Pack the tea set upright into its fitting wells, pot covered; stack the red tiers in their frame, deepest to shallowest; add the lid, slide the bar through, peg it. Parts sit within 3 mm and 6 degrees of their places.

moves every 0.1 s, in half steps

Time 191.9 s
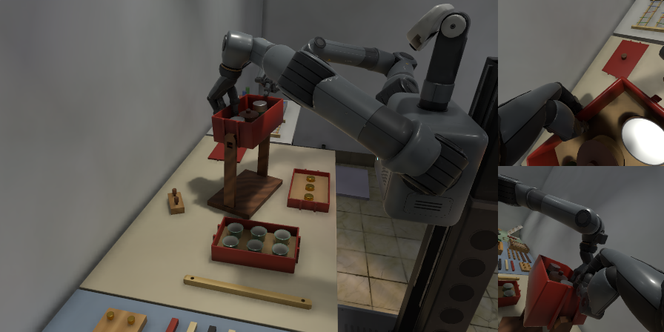C527 R517583529460576448431438462000t523544581i523547624m506544575r487540567e639569577 L491600514532593480579462452001t516463623i524446625m506446623r486457556e531547427

R502514500 L502488500t502480492i499518491m500516490
Ri499484492 L500486500
L500484500500500498500
L498484498
Ri499486493 L498484498
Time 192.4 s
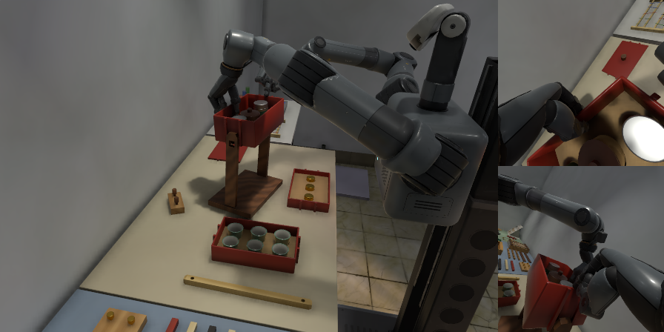C527 R517583529460576448431438462000t523544581i523545623m506544575r487540567e639569577 L492599514531593480579463452001t517464623i524447624m506447622r486457556e531546426

hold
Ri499487493
R502516496i499487494 L496488498
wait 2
Ri499487494
Ri499488494
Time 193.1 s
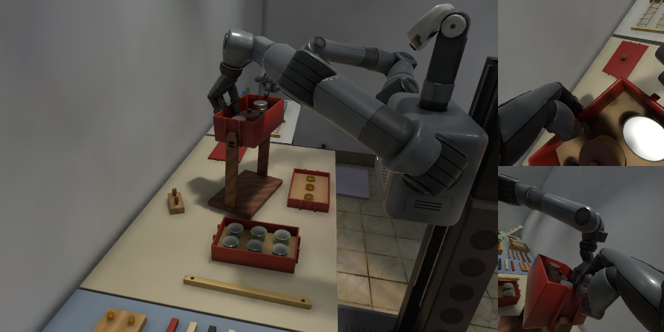C527 R517583529461576448431438462000t523543581i523546623m506544575r487540567e638569577 L491599514531593480579463452001t517464623i524447624m506447622r486457556e531546426

hold
Ri499489495
R502512498i499487494 L500492500
R502508498i499488494 L500496500
R502500498i499489495 L500498500
R502490496 L500500500
R507488493501498494500 Lt501477491
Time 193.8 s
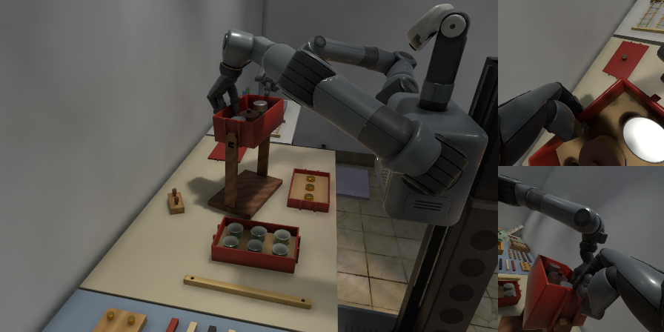C527 R517582529461576448431439462000t523543581i523543622m506544575r487540567e638568577 L491599514531593481580463452001t516465623i524448624m506448622r486457556e530546426

R513488491503498490500i500494497
R517492488505498486500i500501500
R519496488505498486500i500501500
R519496490505498486500i500502501
R519496490505498484500i500501501 L504496500
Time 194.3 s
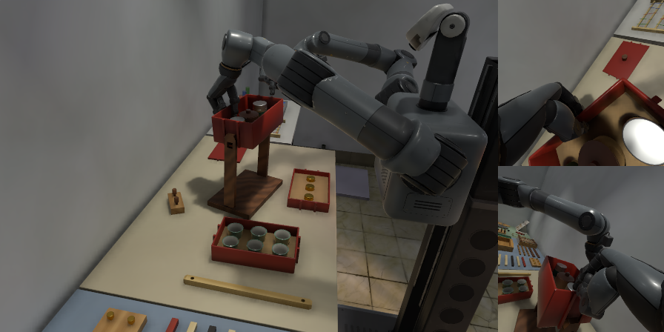C527 R521581526473582450424450458000t523544581i523545623m506544575r487540567e638567577 L491599514531593481579463452001t516465623i524448623m506448622r486457556e530546426

R519498488505496484500
R519498490505496484500i500501500
R517496492503498486500 Li499516493m500513492
R515496493501500490500
R510498495501500494500
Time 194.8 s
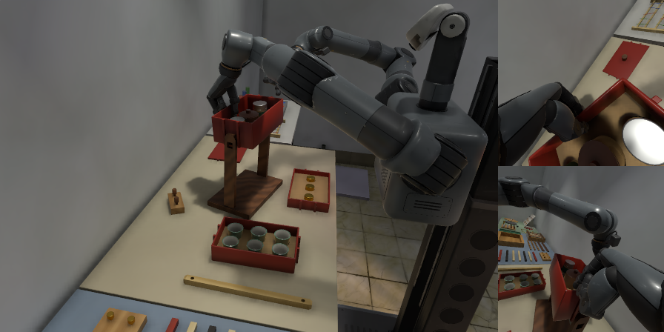C527 R526580524485587452419461455000t523544581i523547624m506544575r487540567e637565577 L491599514531593481579463452001t516465623i524448624m506448622r486457556e530546426

hold
hold
R500506498
R498512496
R500512498
